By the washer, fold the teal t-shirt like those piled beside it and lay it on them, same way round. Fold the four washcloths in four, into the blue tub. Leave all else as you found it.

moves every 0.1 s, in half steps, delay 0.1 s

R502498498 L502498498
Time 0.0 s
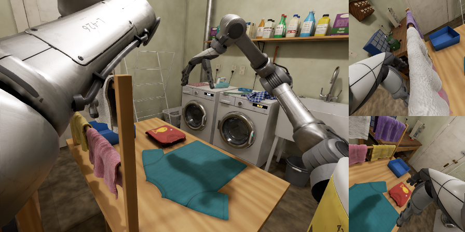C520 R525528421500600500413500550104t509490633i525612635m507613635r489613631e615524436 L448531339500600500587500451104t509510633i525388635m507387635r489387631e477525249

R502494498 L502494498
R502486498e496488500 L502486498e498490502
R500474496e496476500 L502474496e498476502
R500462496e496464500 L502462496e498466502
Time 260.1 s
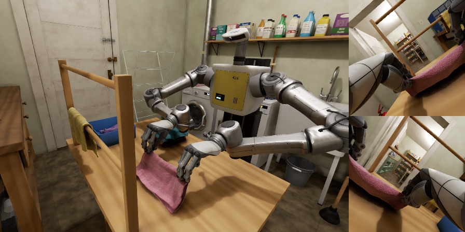C520 R481595398460582459443443442001t517540635i524557636m506559636r489553630e469568510 L513594361455582465566557550001t517460634i525444635m506442635r488447630e636551364

R531530531t502522492 L533530533500500500500t502480493e516520506
R529530529t502521492 L531530531t502480493i497512496e516520506
R529530529t502521492 L527530527t502480493e514520506
R527526527t502522492 L525526527t502480492i497513495e514518506
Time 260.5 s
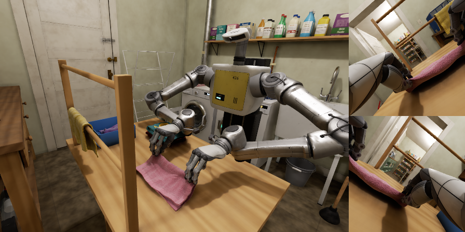C520 R488601404460582459443442442001t517540635i524557636m506559636r489553630e471573512 L520601367455582465565557550001t517461635i525445636m506442635r488447630e640555366

R525524527t502522492 L525524527t502479492m500508497e512516506
R523520525t502522492 L525520525t502479492e512516506
R522518522t502522492 L524516523t502479492e512512504
R520514518t502522492 L520514520t502478492e510510504
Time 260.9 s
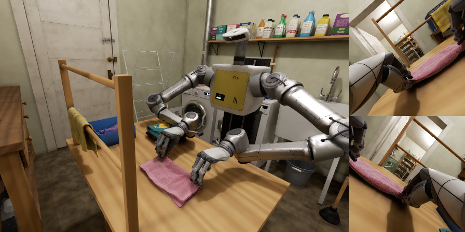C520 R492606408460582459443442442001t517540635i524557636m506559636r489553630e472576513 L525606371455582465565557550001t517461635i526445636m506443636r488447630e642557367

R516510516t502522492 L516510514t502478492e506508504
Rt502522492 Lt502478492e502504502
R504500504t502522492 L502500504t502478492
Rt502522492 Lt502478492
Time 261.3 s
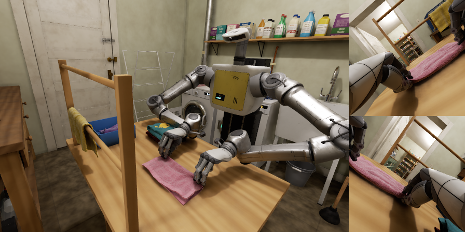C520 R495608410460582459443442442001t517540635i524557636m506559636r489553630e473579514 L527608373455582465565557550001t517461635i526445636m506443636r488447630e644559367

R500498502t502522492 Lt502478492
Rt502522492 Lt502478492
Rt502522492 Lt502478492
R500496502502502498500t502519492i498489495m500493497r500501500 L500496502t502480493i497510496m500506497r500499500
R502496502506502494500t500507496i500499498m500502499r500509501 L500494504504500494500t500492497i499499499m500497499r500491501
R502494504508500492500t499493499i501514501m500512500r500518501 L502494504506500490500t499506499i500486500m500488499r500482501
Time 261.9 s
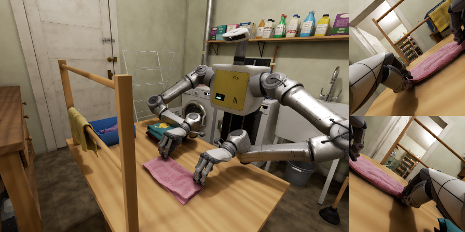C520 R495608410461583461441445441002t517540634i524557635m507559635r489555630e473578513 L527608373456583466566555551002t517461634i525444636m507442636r488444630e644558367

R504494506508498492500t498487500i501519501m500513500r500515501 L504494506508500490500t498512500i500483501m500488499r500485500
R504494508510500490500t497485501i500517500m500514500r500510500 L506494506508500490500t498515500i499481499m500485500r500490500
R506494508510500490500t498491500i500507499m500507500r500507500 L506494508508500488500t499509500i499490499m500492500r500493500
R508496508510500490500i500501499 L506496508508500488500t500503500i500497499
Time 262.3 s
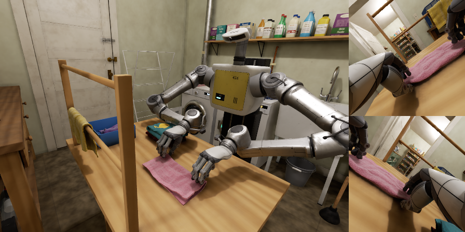C520 R496607411467588467438453437032t515527634i525576635m507574635r489572631e473577513 L529607374463589472570547554033t515474634i525425635m507426635r488428631e643554366

R506496508512500486500i500499500 L506496508510500484500
R508498508516500484500t500501500e494486492 L508496510514500482500t500499500e486462490
R510498510518500482500r500501500e494484490 L510496512516500480500t500499500e486460490
R512498512518500482500e498488490 L512496512516500478500
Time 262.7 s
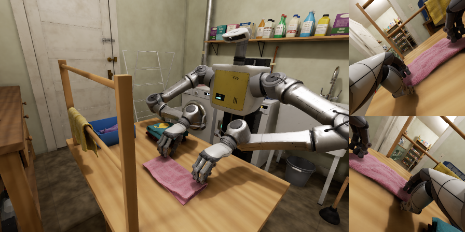C520 R498607413476594475434466433032t515526634i525575635m507575635r489575631e472576512 L530607376473594479575534557032t515474634i525425635m507425635r488425631e642549365

R512496512518500482500e498490492 L512498514514500478500
R514496514518500482500e500490490 L514496514514500480500
R514494514516500484500 L514494514514500480500
R516490514514500486500 L514488514512500482500
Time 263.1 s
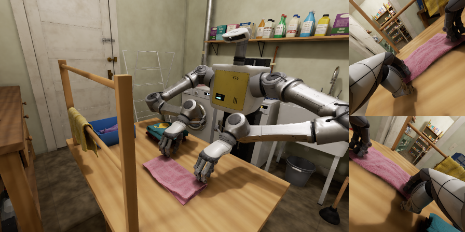C520 R502607416490599490430486430032t515527634i525575635m507575635r489575631e472573510 L534607379489599492579514560032t515473634i525425635m507425635r488425631e639540363

R516484514514500486500 L514482516510500484500
R512472512512496490500 L514476510508504488500
R504460506506486494500 L510470500504514494500
R498454500502478498500 L508466492502522496500
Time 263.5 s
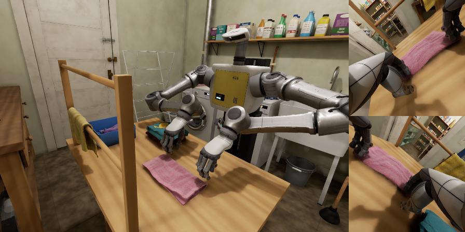C520 R504603418497600498432496427032t515527634i525575635m507575635r489575631e471572509 L537604381497600498581504558032t515473634i525425635m507425635r488425631e639535363

R494452498502474498500 L506466488502526498500
R494452498502474498500e478456508 L504468486500526498500
R496458496502476498500 L502472486500526498500
R496464496500476498500 L500472486502526498500
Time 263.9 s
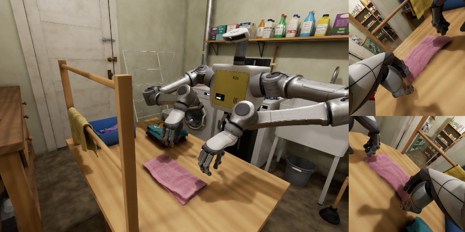C520 R503593417499600499448499415032t515527634i525575635m507575635r489575631e466562511 L538597378499600499592501540032t515473634i525425635m507425635r488425631e646525364

R496474496500474498500 L498476486502524500500
R496482496500474500500 L498480486500524500500
R498490496500476502500 L496484488500524498500
R500496494500476502500 L496488486502524498500
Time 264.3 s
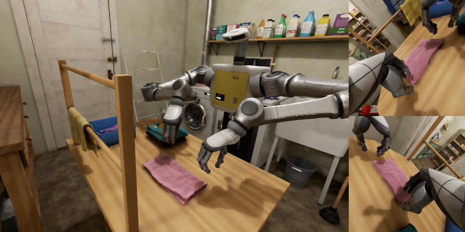C520 R503589416499600500465499406032t515527634i525575635m507575635r489575631e464558513 L538593374500600500597500522032t515473634i525425635m507425635r488425631e648520364

R504498490498476502500 L492492484502526498500e488474500
R508498486498476502500 L488494482504526498500e476472499
R512498484498476504500 L484496480506524498500
R514500482498474504500 L482496478506524498500
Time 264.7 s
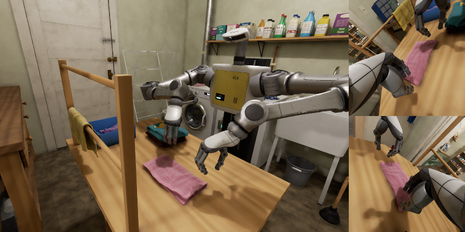C520 R504589412497600499483498402032t515527634i525575635m507575635r489575631e464556513 L535592370501600503600498504032t515473634i525425635m507425635r488425631e644514365

R516498478498474504500 L479494474504524498500
R519500476498476502500 L475496471504524498500
R519500474496476502500 L473496471504524498500
R521498472496476504500 L473496471504524498500
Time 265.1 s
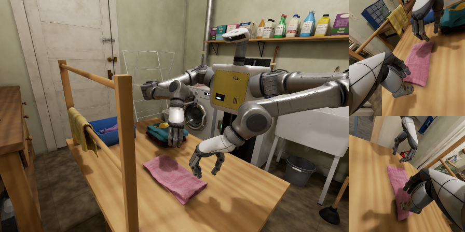C520 R507589408495600497499497400032t515527634i525575635m507575635r489575631e464555510 L531592364503600506599497488032t515473634i525425635m507425635r488425631e639513364

R523498470498476504500 L473496471506524498500
R523500470498476504500 L473496473506526498500
R523500470498474502500 L474496477504526498500
R521500468498474502500e511484472 L476498479504524498500
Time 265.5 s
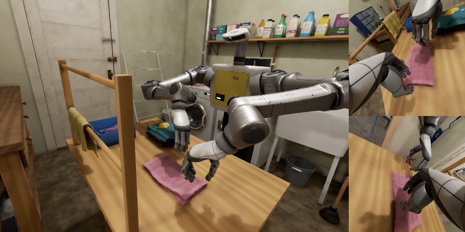C520 R512589400493600495518496402032t515527634i525575635m507575635r489575631e466553505 L525591358506599510595497469032t515473634i525425635m507425635r488425631e629517363

R521500468498476502500e513480468 L480498484504524498500
R523504466500476502500e517484464 L484500488504524498500
R525510463500476502500 L486502492504524502500
R527514459500476502500 L484508494504524504500
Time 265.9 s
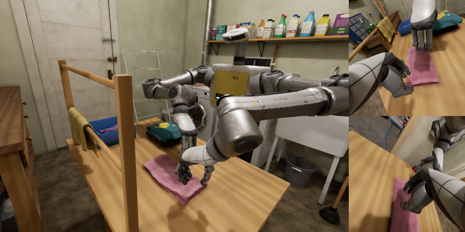C520 R516591393492599494536497407032t515527634i525575635m507575635r489575631e469549498 L521591354509599512588498452032t515473634i525425635m507425635r488425631e619522363

R527520455500476502500 L484518498504524504500
R529524451500474502500 L484524502504524504500
R531528451502474502500 L482526504504524504500e442530511
R531528449502476502500 L482530506504524504500
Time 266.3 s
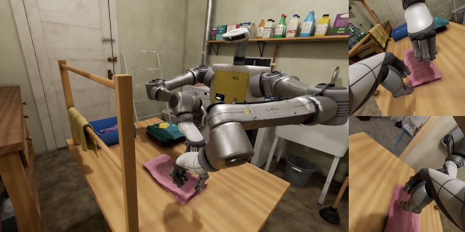C520 R522596382492599493553499415032t515527634i525575635m507575635r489575631e475548488 L517596354507599514578503437032t515473634i525425635m507425635r488425631e610529364

R533528447500476500500 L484530508504526504500
R529524457500480500500 L488526508502520502500
R514512478 L494512506500510500500
hold
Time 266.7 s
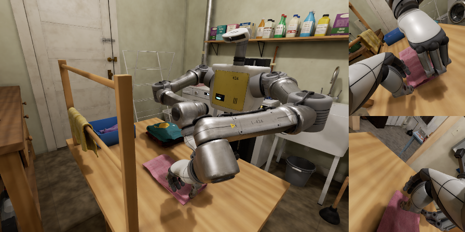C520 R528602371492600494566500425032t515527634i525575635m507575635r489575631e487549475 L514602354508598516566507426032t515473634i525425635m507425635r488425631e598535367

hold
R500496504498500500500
hold
hold
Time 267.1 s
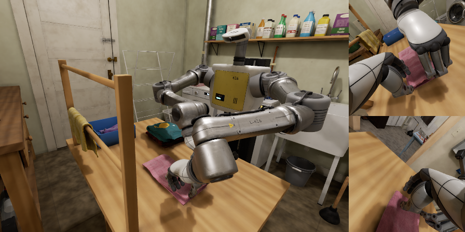C520 R528602371492599493566500425032t515527634i525575635m507575635r489575631e487549476 L514602354508599515566506426032t515473634i525425635m507425635r488425631e598535367

R502504504 L502504504
R504512504 L502512506
R504518502 L500516504
R504520502 L500520504
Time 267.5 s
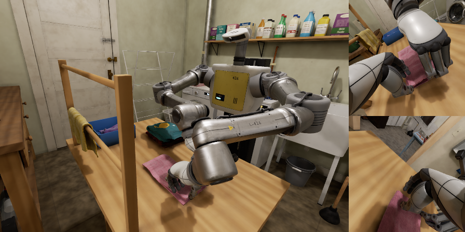C520 R529604371492599493566500425032t515527634i525575635m507575635r489575631e487550476 L514604355508599515566506426032t515473634i525425635m507425635r488425631e598536367

R506522502 L500522504
R506522504 L502520506
R504518504 L502516504
R504514504 L502512504
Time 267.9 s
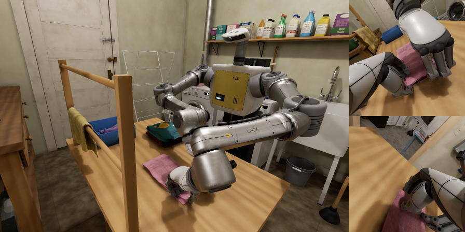C520 R530609371492599493566500425032t515527634i525575635m507575635r489575631e488553475 L514609355508598515567506426032t515473634i525425635m507425635r488425631e598539367

R504508502t500499500 L500506504
Lm500500501
L502502502500500500500
Lm500499502
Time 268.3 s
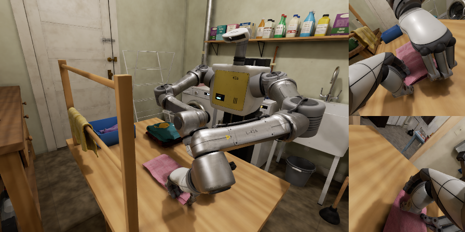C520 R530610371492599493566500425033t515526634i525575635m507575635r489575631e489554475 L514610355507599516566507426031t515473634i525426635m507426634r488425631e597540367

R500504504i500498500m500498500r500499500 Lt500499500m500500501r500501500
R498504506t501504500i500495500m500495500r500495500 L500502504t501496500i500504500m500503500r500504500
R498504508i500495500m500495500 L496504508m500504500
R496504508i500495500m500495500r500495500 L496504510t501496500r500504500
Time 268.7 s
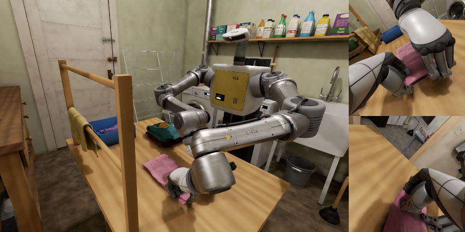C520 R530610371492599493566500425028t515528634i525572636m507572635r489573631e489554475 L514610355507599516566507426027t515471634i525427635m507428635r488427631e597540368

R496504508t500503501i500495500m500495500r500495500 L496502510t501496500i500504500m500503501r500504500
R498504510i500495500m500495500r500495500 L496502508m500503501r500504500
R498504510t500502501i500494500m500495500r500495500 L496502510t501497500i500503500r500504500
R496506510t501504500i500494500m500494500r500495500 L496502510t501497500i500503500m500503501r500504500
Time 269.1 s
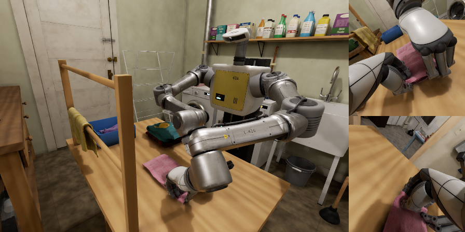C520 R529609372492599493566500425018t515532634i525566636m507566636r489566631e488554476 L513610357507599516566507426017t516467634i525433635m507434634r488432631e597541368

R494506510t501505500i500494500m500494500r500495500 L494502510t501496500i500503500m500502501r500504500e484500506
R496506510i500493499m500494499r500495500 L494502512i500503501m500502502r500504500e486498506
R496506510t501504500i500493499m500494499r500495500 L494502510t501496500i500503501m500502502r500504500
Rt501504500i500493499m500494499r500495500 L496502508t501496500i500503500m500502501r500504500
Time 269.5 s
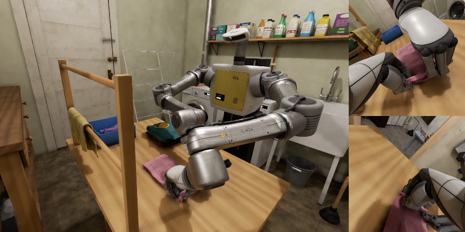C520 R528609373492599493566500425006t516537634i526559636m507560636r489560631e487554477 L511610358507599515566507426009t516464634i525438635m507440634r488437631e596540368

Rt501504500i499494499m500494499r500495500 Lt501495500i500505500m500503501r500504500
Rt501505500i499493499m500493499r500495500 L500504504t501494500i500505500m500503501r500504500
Rt500501500i499498499m500492499r500495500 Lt500498499i500505500r500504500
Rt501506498i499495498m499496498r500496500 Li500506500m500498501r500505500
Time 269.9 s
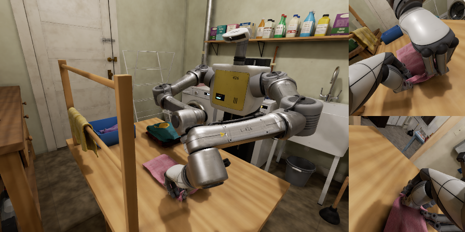C520 R528609373492599492566500425004t516537635i526557636m507557637r489554632e486554478 L511609358507599515566507426006t516464636i525442636m507443635r488442631e596540368

Rt502515496i497490497m499494497 Li500507499r500505500
Rt503523492i497486495m499492495 Lt501495499i499504499m500499500r500505500
Rt503524492i496486495 Lt501487497i498505498m500502500
Rt503524491 Lt502479494i497508496m500504499
